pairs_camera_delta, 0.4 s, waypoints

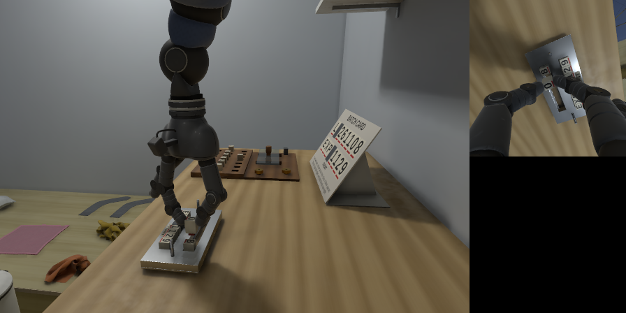R -74 103 541, 2 96 27, -83 -14 54, 63, tips 0 -18 177, 15 17 178, -15 118 160. Base. Camera 1122, -1 -96 -27

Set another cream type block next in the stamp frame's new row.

position x=+0 y=+2 z=+2 rotation rx=+0.3 ry=+0.3 rz=+0.8 grip=-15 thumb thumb_x=+0 thumb_y=+4 thumb_z=-2 index index_x=+0 index_y=-8 index_z=-3 middle middle_x=+0 middle_y=+0 middle_z=+0 | base forward=+0 left=+0 turn_left=+0.0
